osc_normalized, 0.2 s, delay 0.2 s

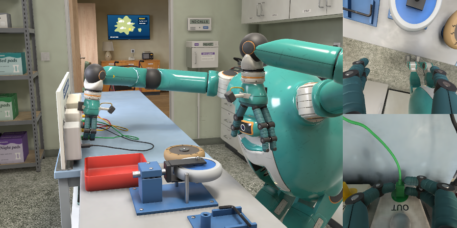R 681 -235 913, 16 -2 -99, 15 99 1, 16, tips 0 -17 129, 12 16 130, -12 16 131. L 362 278 1004, 0 0 -100, 0 -100 0, 126, tips 0 75 145, 12 -74 147, -12 -74 147. Base. Camera 937 1024 1260, -41 -89 -20, -91 42 -1

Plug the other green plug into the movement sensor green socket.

[-0.002, -0.004, 0.059, 0.000, 0.000, 0.000, 0.71, 0.000, 0.000, 0.000, 0.000, -0.007, -0.001, 0.000, 0.000, 0.000, 0.000, 0.000, 0.000, 0.000, 0.000, 0.000, -1.00, 0.000, 0.000, 0.000, 0.000, 0.000, 0.000, 0.000, 0.000, 0.000, 0.000, 0.000, 0.000]
